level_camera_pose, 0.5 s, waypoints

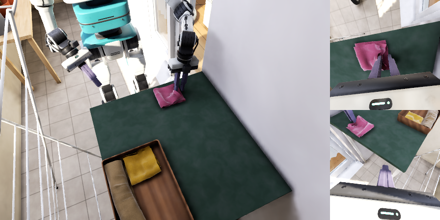R -345 713 662, 52 77 -37, -62 5 -79, 0. L 46 752 657, -11 98 -14, 93 15 35, 23. Base. Camera 784, -3 82 57, 100 3 0
R414678416552577463438505421000 L511688414489598486593515535023 B500500500

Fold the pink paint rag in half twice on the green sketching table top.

R414678416552577463438505422000 L515688415497600491593506535023
